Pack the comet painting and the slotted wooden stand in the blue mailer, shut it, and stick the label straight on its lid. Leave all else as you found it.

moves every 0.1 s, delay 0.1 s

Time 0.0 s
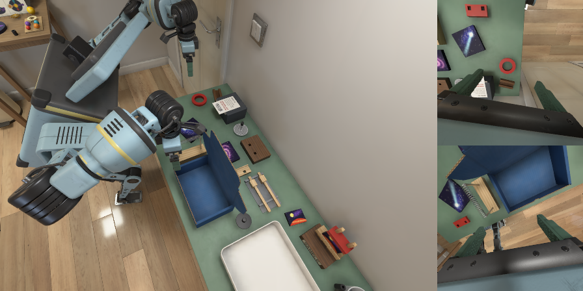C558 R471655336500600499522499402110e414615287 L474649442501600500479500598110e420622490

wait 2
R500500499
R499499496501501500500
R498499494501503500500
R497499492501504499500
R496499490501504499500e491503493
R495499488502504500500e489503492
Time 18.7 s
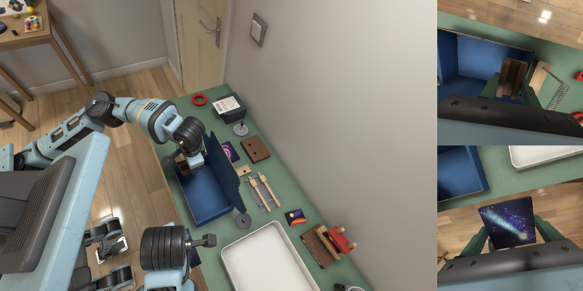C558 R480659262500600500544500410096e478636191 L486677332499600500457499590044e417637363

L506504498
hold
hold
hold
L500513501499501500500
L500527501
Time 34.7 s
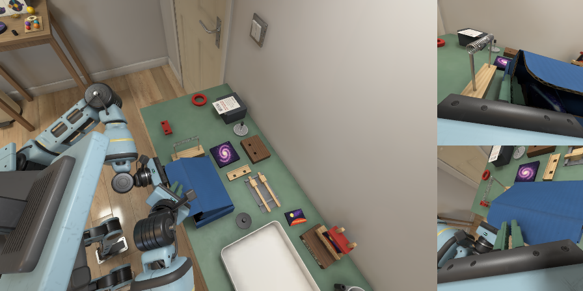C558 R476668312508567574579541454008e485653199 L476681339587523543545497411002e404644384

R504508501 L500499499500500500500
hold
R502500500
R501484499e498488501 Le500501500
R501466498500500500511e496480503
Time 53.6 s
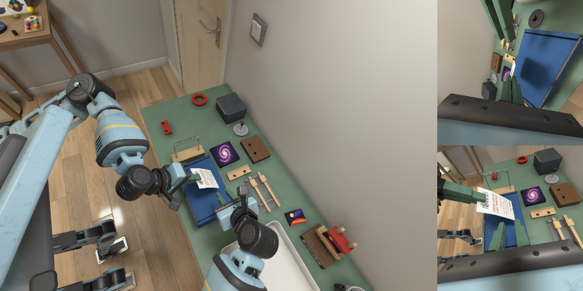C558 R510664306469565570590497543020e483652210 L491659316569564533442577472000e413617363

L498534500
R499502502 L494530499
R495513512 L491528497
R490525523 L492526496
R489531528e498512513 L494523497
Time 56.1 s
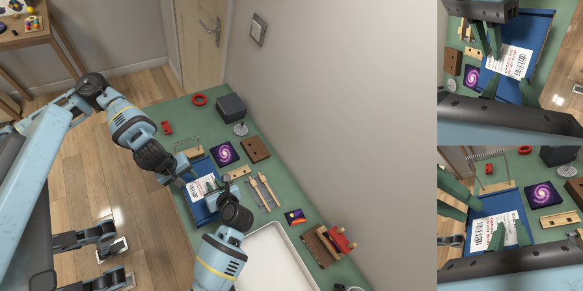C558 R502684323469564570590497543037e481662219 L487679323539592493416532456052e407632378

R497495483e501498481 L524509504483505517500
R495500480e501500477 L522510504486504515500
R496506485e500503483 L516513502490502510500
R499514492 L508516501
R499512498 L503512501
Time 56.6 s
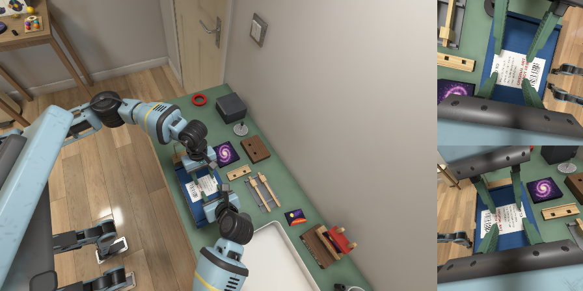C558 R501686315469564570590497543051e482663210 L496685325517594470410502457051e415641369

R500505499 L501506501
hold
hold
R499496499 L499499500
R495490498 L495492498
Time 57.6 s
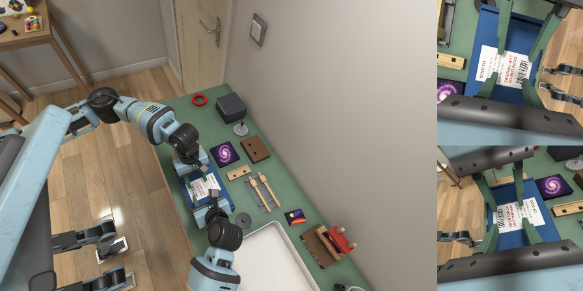C558 R493687311469565570590497543051e481665203 L489685321518594470410503457052e411641374

hold
hold
R502487496500500500504e502490497 L498486505500501501503
R504470489500500500516 L495470510500500501514
R506460478 L489461520
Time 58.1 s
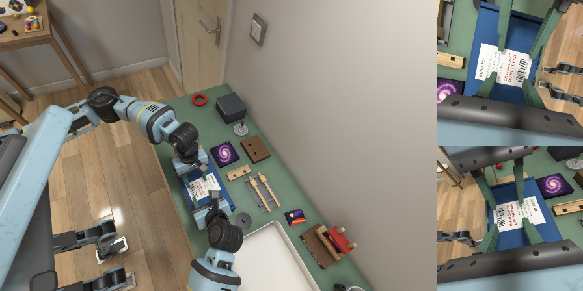C558 R495681309469564570590497543066e481662201 L488679324518594470410503457066e410638375

R509463467499500500512 L482462528500500500512
R511463463 L480463533
R511465465500499500500 L481466532
R507476476e498487486 L487476522e486487511
R504488487 L494487511
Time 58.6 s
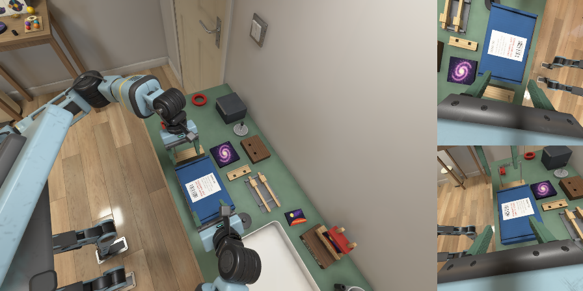C558 R500662292469564570590497543078e481654191 L478661338518594470410504457078e400630384

R502496495 L498496504
R501499499500500500503 L500500502500500501503
hold
hold
hold
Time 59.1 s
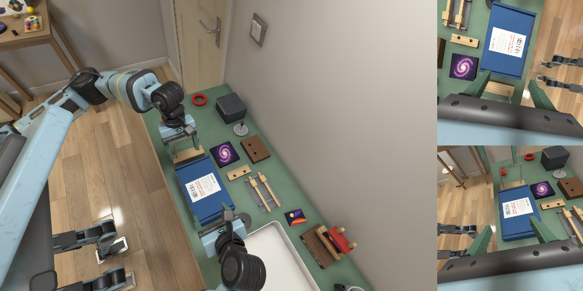C558 R500661291469564570590497544081e481653190 L478660340517594470410503457081e400629385

hold
hold
hold
hold
hold
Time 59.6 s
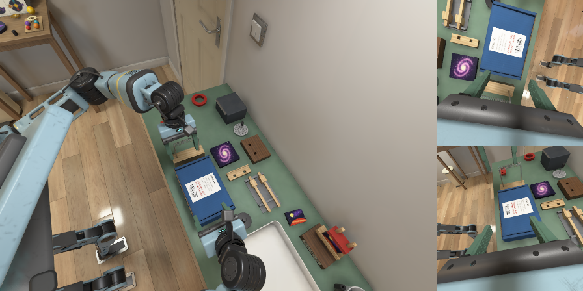C558 R500661291469564570590497544081e481653190 L478660340517594470410503457081e400629385

hold
hold
hold
hold
hold
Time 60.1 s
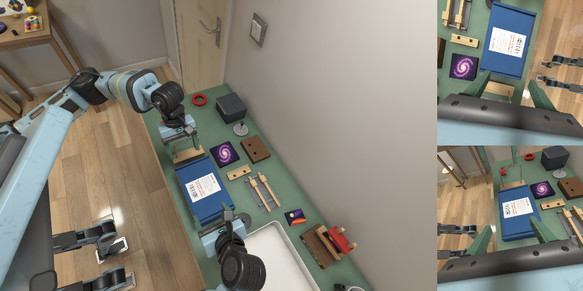C558 R500661291469564570590497544081e481653190 L478660340517594470410503457081e400629385

done
